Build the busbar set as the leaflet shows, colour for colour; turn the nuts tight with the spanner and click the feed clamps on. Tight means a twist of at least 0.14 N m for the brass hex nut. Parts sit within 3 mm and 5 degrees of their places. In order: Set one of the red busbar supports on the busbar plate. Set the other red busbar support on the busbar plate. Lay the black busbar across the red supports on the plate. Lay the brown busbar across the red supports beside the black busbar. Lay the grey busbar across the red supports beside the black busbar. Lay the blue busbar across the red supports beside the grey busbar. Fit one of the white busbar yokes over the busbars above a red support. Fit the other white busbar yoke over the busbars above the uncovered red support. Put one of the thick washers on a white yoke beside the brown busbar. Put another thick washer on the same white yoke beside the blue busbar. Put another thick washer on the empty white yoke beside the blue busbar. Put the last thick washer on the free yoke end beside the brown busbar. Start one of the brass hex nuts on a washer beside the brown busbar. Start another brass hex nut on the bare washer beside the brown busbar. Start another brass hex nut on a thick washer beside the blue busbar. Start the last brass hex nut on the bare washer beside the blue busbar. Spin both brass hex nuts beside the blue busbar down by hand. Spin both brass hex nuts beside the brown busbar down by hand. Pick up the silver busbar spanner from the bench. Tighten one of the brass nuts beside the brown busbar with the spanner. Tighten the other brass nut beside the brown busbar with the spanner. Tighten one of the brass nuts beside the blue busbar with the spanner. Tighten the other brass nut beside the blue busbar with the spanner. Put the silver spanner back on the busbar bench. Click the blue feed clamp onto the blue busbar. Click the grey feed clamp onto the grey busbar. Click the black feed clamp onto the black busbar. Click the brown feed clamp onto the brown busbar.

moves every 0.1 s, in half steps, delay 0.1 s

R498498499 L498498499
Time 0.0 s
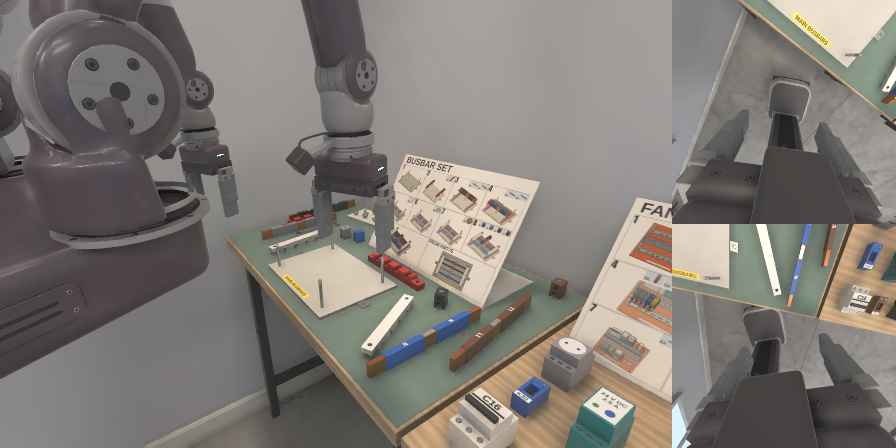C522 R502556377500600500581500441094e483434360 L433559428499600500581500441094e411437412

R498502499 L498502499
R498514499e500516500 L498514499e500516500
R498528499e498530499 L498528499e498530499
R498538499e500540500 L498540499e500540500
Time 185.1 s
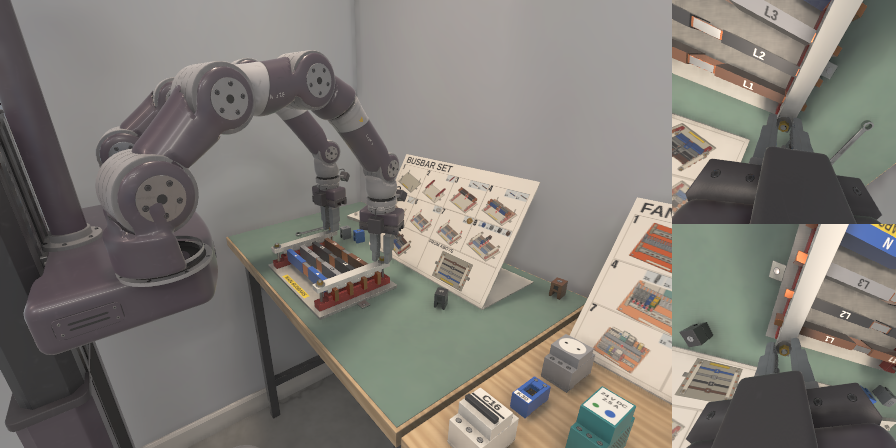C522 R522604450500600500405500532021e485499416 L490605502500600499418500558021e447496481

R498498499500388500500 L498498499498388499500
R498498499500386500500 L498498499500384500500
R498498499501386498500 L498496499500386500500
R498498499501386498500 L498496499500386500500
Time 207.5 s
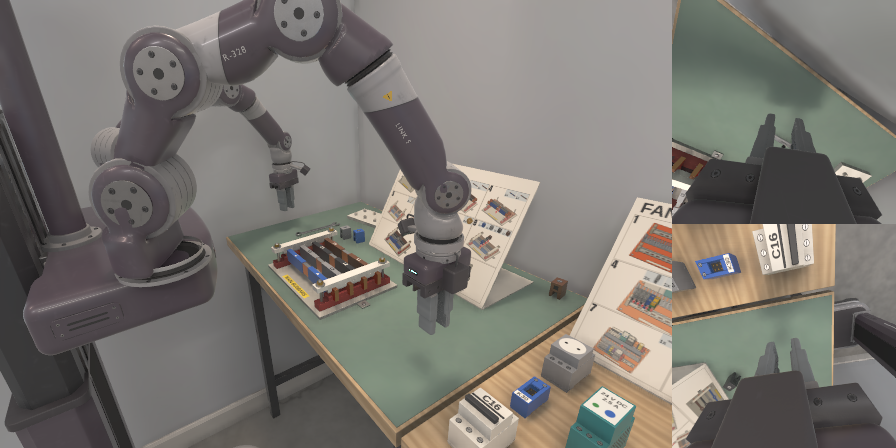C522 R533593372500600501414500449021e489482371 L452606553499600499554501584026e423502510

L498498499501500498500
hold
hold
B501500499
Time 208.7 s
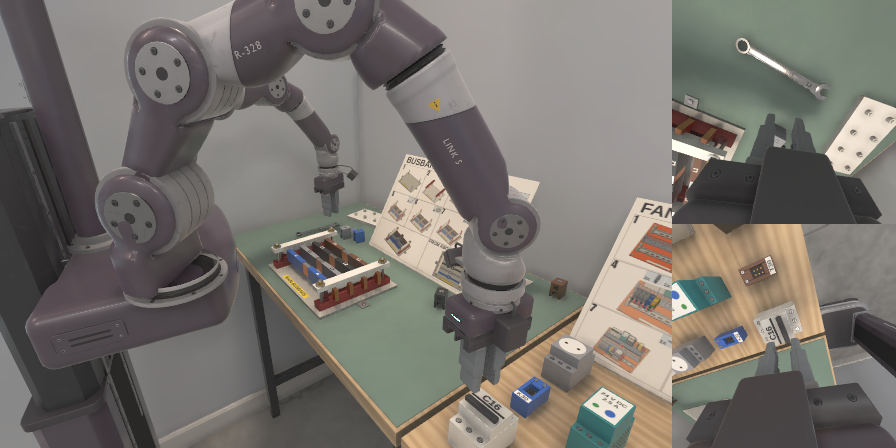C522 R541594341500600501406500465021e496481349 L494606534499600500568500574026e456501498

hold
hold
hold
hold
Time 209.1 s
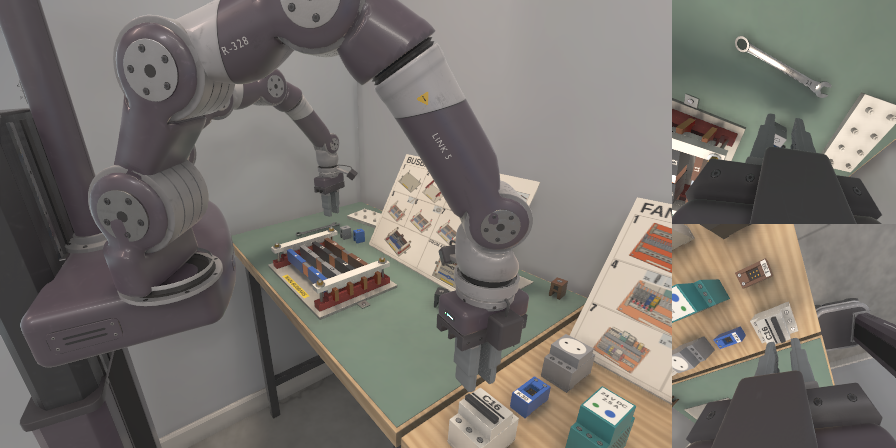C522 R539593343500600501406500465021e497482349 L492606535500600500567500574026e456502498

hold
hold
hold
hold
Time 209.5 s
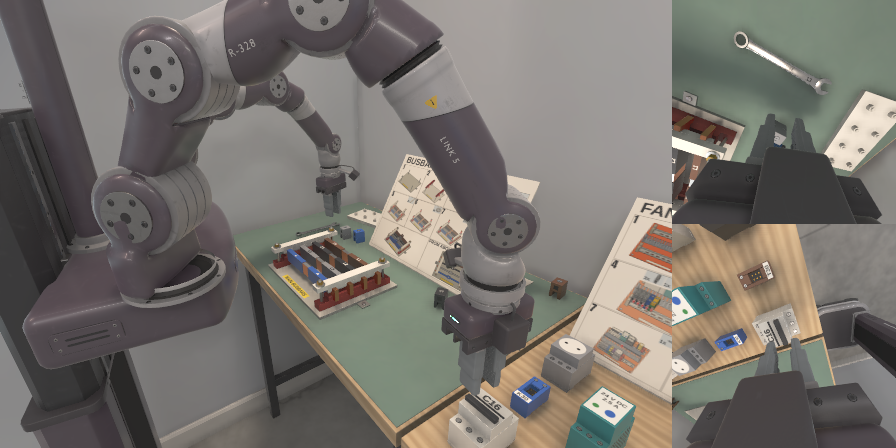C522 R539593343500600501406500465021e497482349 L492606535500600500568500574026e456501498

L496486505500486500500
L495476511500470500500
L489492519500446500500
L483516527500424500500
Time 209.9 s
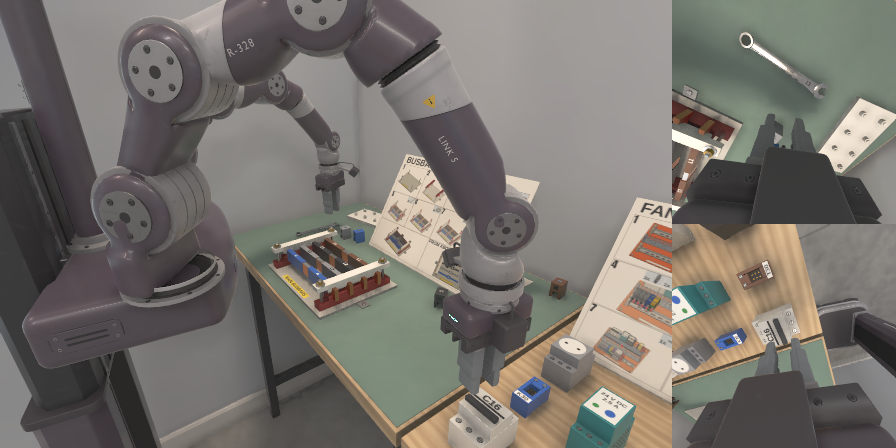C522 R540594343500600501406500465021e497482349 L491603537500600500554500584026e455501499

L480530535500412500500
L481534536500408500500
L483534534500410500500
L485530528500420500500
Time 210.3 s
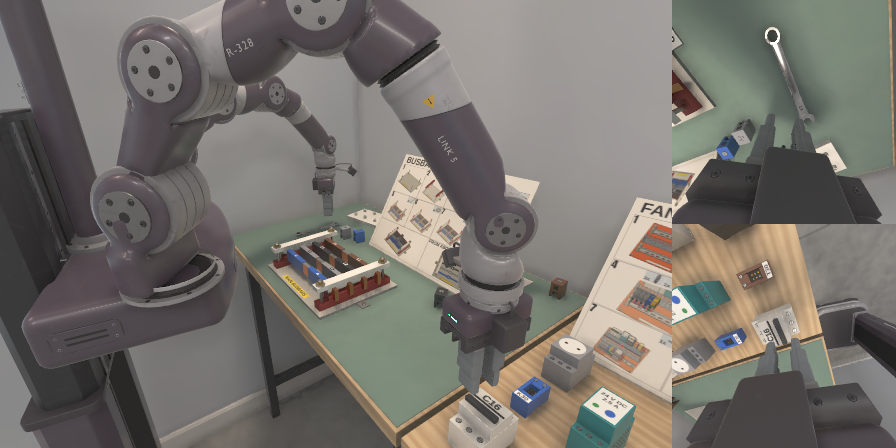C522 R540593343500600501406500465021e497482349 L487611546499600499482501598026e453509504

L488530521500440500500
L491528513503462500500
L495516506503480500500
hold
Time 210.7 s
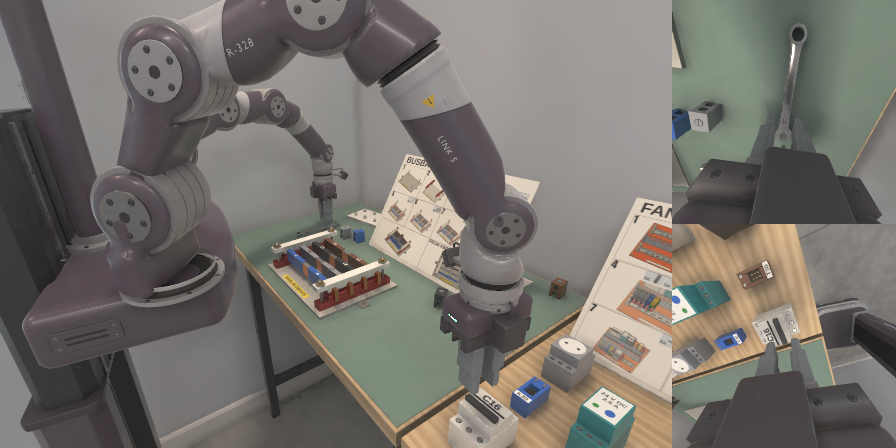C522 R539593343500600501406500465021e497482349 L485617549499600499451500587026e453515507

L498498499
hold
L497500498
L490514493
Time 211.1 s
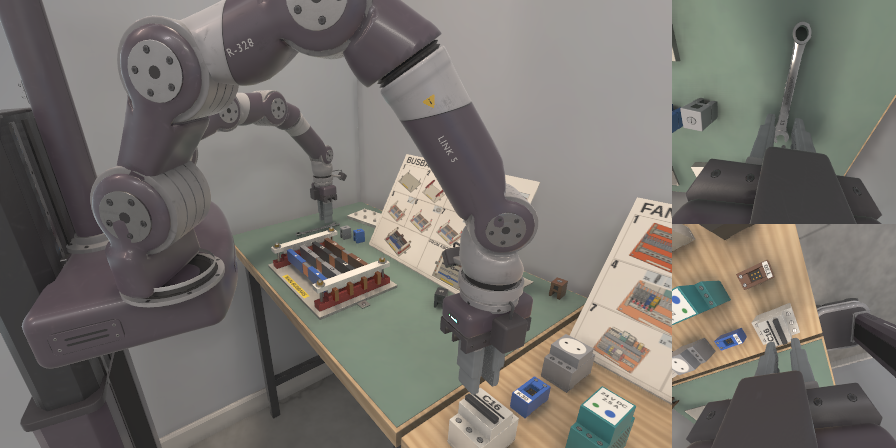C522 R539593343500600501406500465021e497482349 L485617549499600500450500587026e453515507

L485528489
L489524492
L494516495
L498510499
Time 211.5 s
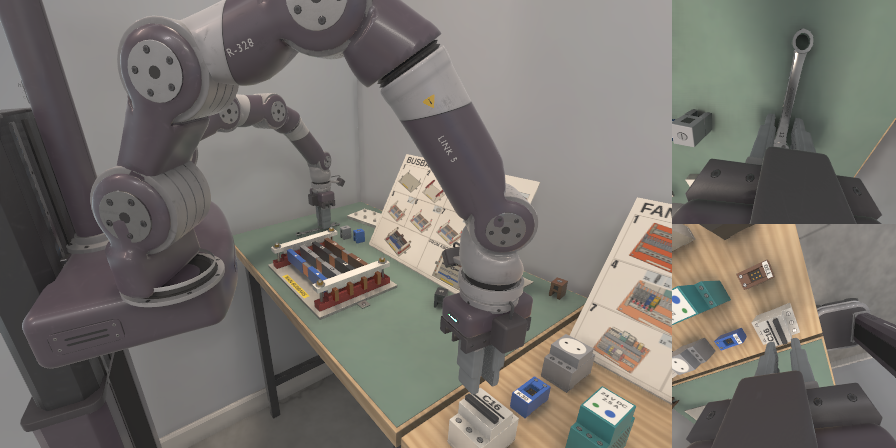C522 R539593343500600501406500465021e497482349 L483623547499600499450500587026e452517507

L498508499
L498504499
L498500499500498500474
hold
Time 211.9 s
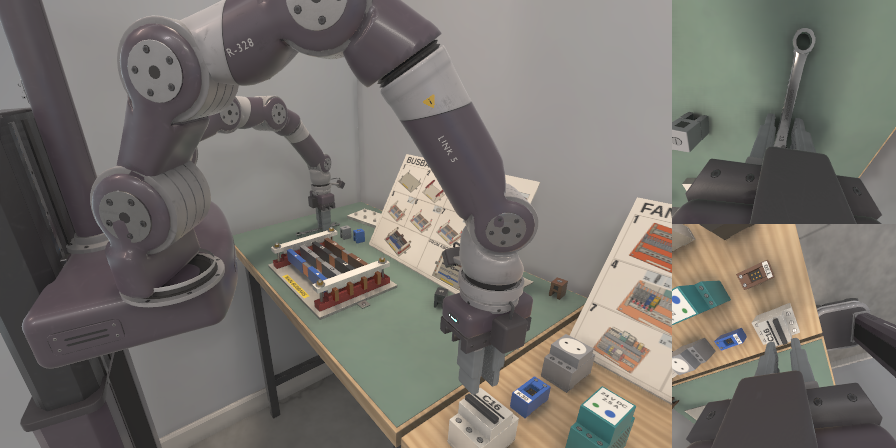C522 R539593343500600501406500465021e497482349 L483624547499600499450500587014e453518507

L498500499500500500500
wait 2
L498494499
L498482496500504500500
L494458481500518500500
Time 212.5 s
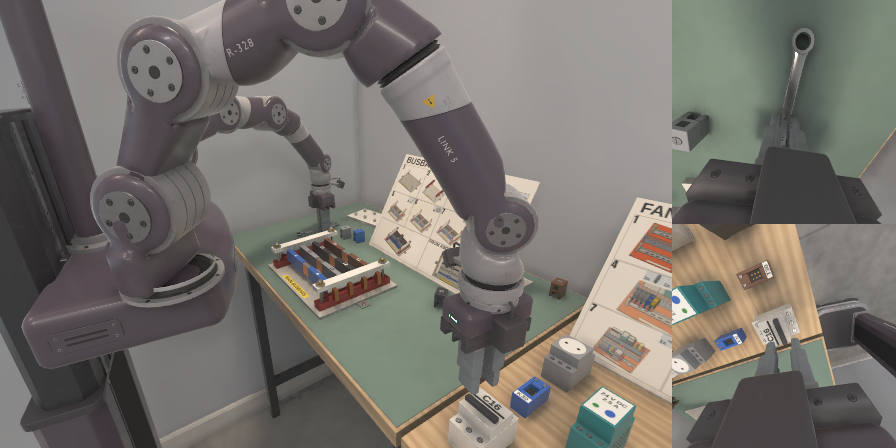C522 R540593343500600501406500465021e497482349 L483623547499600499450500587013e452517507

L488438459500534500500
L482436436500554500500
L479444416499572502500
L478450408499578502500
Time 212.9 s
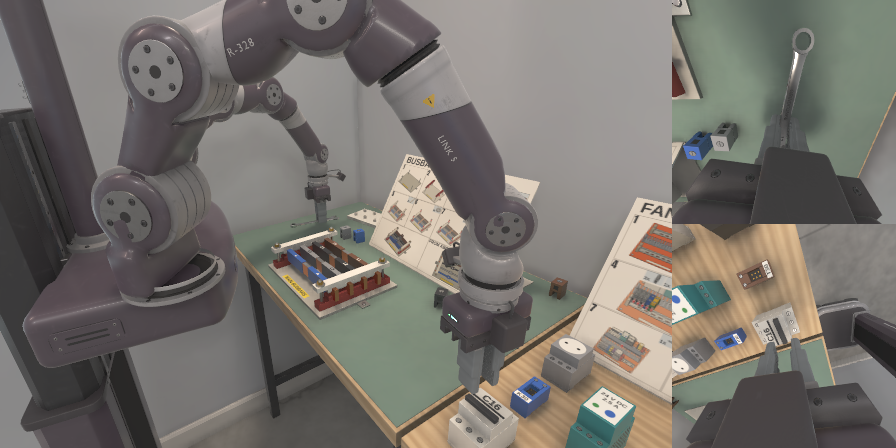C522 R539593343500600501406500465021e497482349 L480610535500600501488499599013e451499499

L478454408497580500500
L477460412497578500500
L479470420499570502500
L483492438499554502500
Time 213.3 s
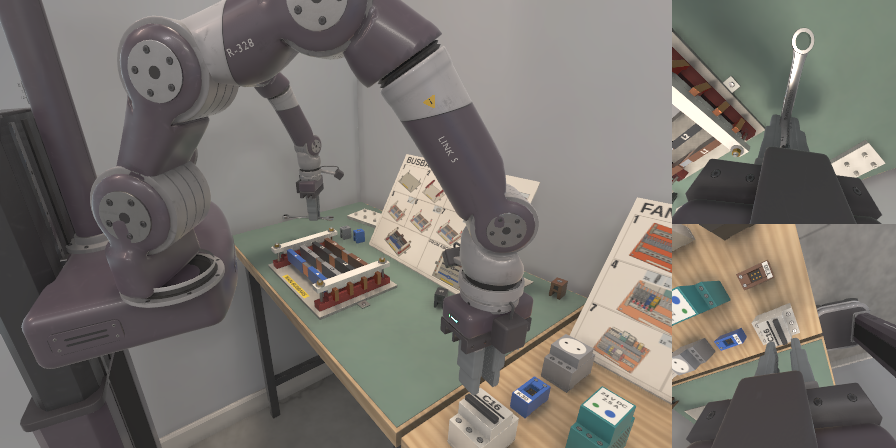C522 R539593343500600501406500465021e497482349 L476602518500600500539500592013e448485488

L488510459497536500500
L495510479497520500500
hold
hold
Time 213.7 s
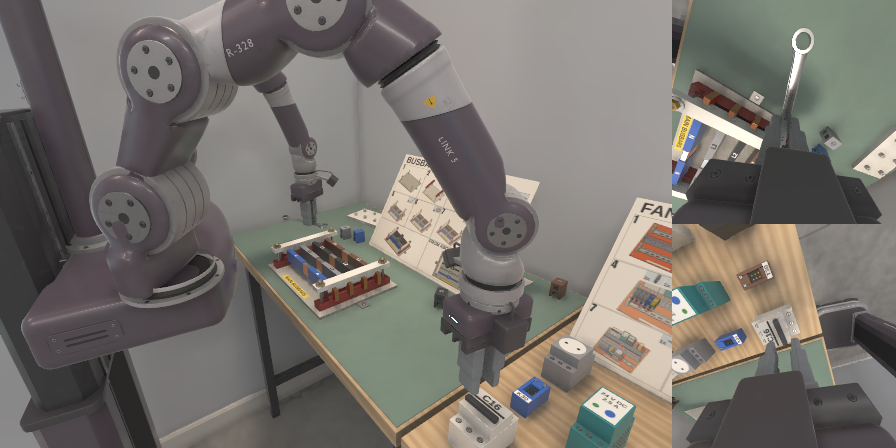C522 R540593343500600501406500465021e497482349 L475603510499600499559501581013e449485486

hold
L500502500
L504506501503500500500
L508506499
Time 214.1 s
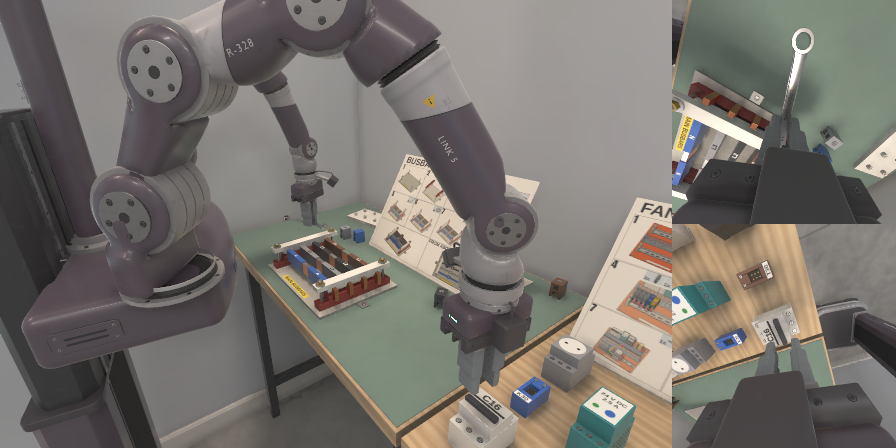C522 R539593343500600501406500465021e497482349 L475604510499600500559500581013e449486487

L508504496
L509502494
L511500495
L509498494
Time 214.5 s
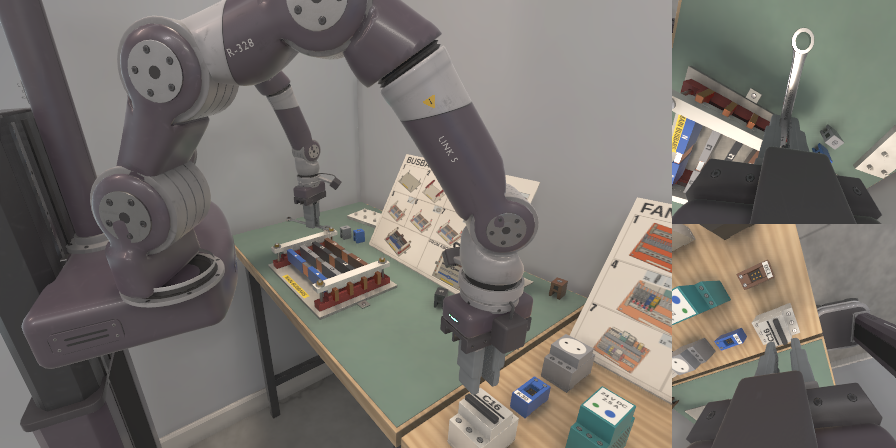C522 R539593343500600501406500465021e497482349 L477605510499600500559500581013e451487486

hold
hold
L489494502
L475490507
